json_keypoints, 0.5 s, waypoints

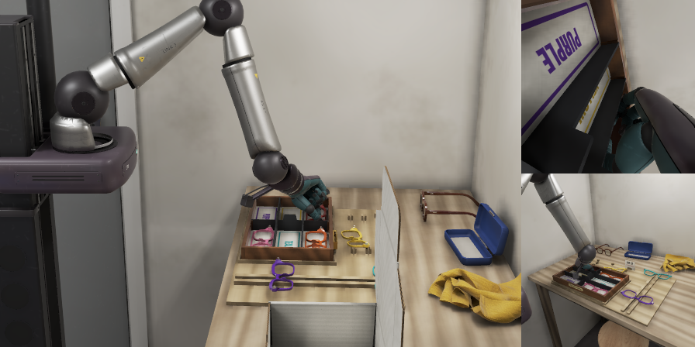R 587 117 19, 63 1 -77, 3 100 4, 9, tips 17 29 106, 18 63 108, 6 44 67, -10 42 59, -21 40 54. Base. Camera 469 -1728 731, -1 95 -31, 100 1 -1
{"arm": {"points": [511.3, 116.3, 111.4, 586.8, 102.6, 18.0, 587.7, 132.1, 19.0], "thumb": [17.1, 29.0, 106.1], "index": [18.1, 62.5, 108.2], "middle": [6.3, 44.5, 66.6], "ring": [-10.3, 41.8, 59.2], "little": [-21.4, 40.3, 53.6]}, "base": [0.0, 0.0, 0.000]}

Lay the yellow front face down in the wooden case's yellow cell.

{"arm": {"points": [512.0, 116.1, 111.7, 587.3, 98.2, 18.1, 588.4, 135.8, 19.5], "thumb": [17.0, 24.0, 106.3], "index": [17.0, 69.7, 108.3], "middle": [6.3, 44.0, 68.8], "ring": [-10.3, 41.3, 61.3], "little": [-21.4, 40.3, 54.6]}, "base": [-0.2, 0.2, 0.000]}
